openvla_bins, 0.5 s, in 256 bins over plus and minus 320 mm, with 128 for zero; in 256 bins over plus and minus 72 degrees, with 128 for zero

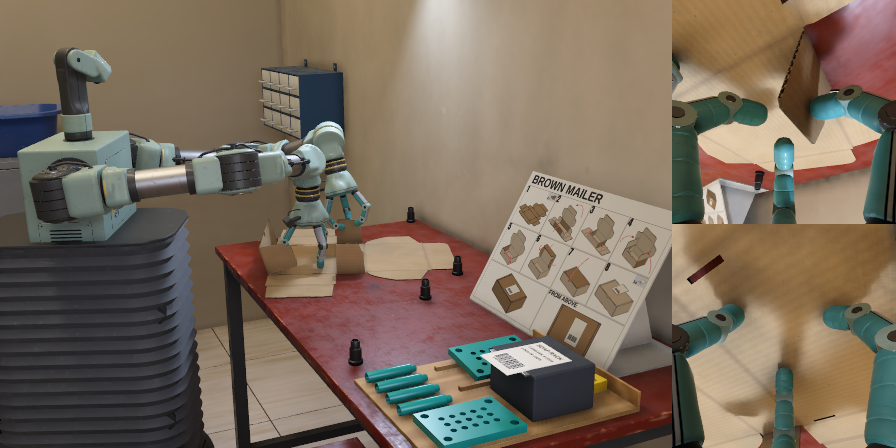R -61 84 1932, 5 96 27, -50 -21 84, 73, tips 0 -45 147, 38 22 146, -38 23 146. L 38 11 2042, 24 97 5, 3 -6 100, 36, tips 0 31 134, 20 -12 132, -20 -12 131. Base. Camera 604, -3 -96 -26

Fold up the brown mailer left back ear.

128 128 128 128 128 128 154 128 128 128 128 128 128 128 128 128 130 128 138 133 128 122 34 128 125 127 126 129 128 130 129 128 128 128 128
